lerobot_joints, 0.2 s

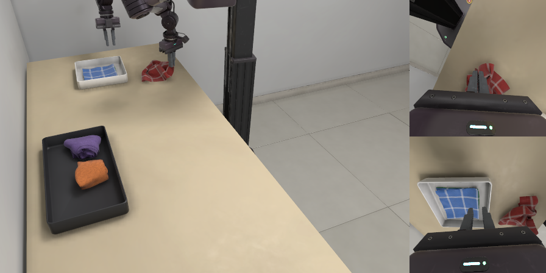R joints 78 51 -99 91 -62 4 27, 493 -214 133, 0 26 -97, -98 -19 -5, 20. L joints 70 1 -115 109 -72 -29 145, 216 -37 76, 2 -2 -100, 80 60 0, 2. Torso joints 847. Base. Camera 388 1526 803, -17 -79 -60, -98 21 0
{"right_j1.pos": 78.1, "right_j2.pos": 50.9, "right_j3.pos": -99.3, "right_j4.pos": 90.5, "right_j5.pos": -61.8, "right_j6.pos": 3.8, "right_j7.pos": 27.3, "right_grip.pos": 18, "left_j1.pos": 69.7, "left_j2.pos": 0.5, "left_j3.pos": -114.9, "left_j4.pos": 109.1, "left_j5.pos": -72.1, "left_j6.pos": -28.7, "left_j7.pos": 145.4, "left_grip.pos": 2, "t1.pos": 847.1, "forward.pos": 0.0, "left.pos": 0.0, "turn_left.pos": 0.0}

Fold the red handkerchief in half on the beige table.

{"right_j1.pos": 78.1, "right_j2.pos": 50.9, "right_j3.pos": -99.3, "right_j4.pos": 90.5, "right_j5.pos": -61.7, "right_j6.pos": 3.8, "right_j7.pos": 27.3, "right_grip.pos": 18, "left_j1.pos": 75.9, "left_j2.pos": 0.9, "left_j3.pos": -114.3, "left_j4.pos": 113.5, "left_j5.pos": -71.9, "left_j6.pos": -23.9, "left_j7.pos": 146.7, "left_grip.pos": 3, "t1.pos": 847.2, "forward.pos": 0.0, "left.pos": 0.1, "turn_left.pos": 0.0}
